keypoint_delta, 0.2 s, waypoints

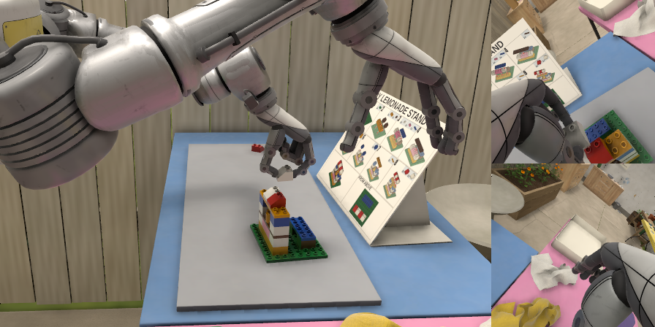R 192 186 616, 0 100 0, 100 0 8, 104, tips 9 -10 133, 25 112 135, 7 113 135, -11 113 131. L 86 369 962, -10 100 -2, -98 -10 -16, 14, tips 16 -29 123, 18 -71 123, 7 -48 69, -11 -45 61. Base. Camera 538, 1 34 94, 100 -2 0

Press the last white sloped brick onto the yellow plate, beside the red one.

R500500500 L497520463508500500481498496t501492498i501506498m500500500r500498499
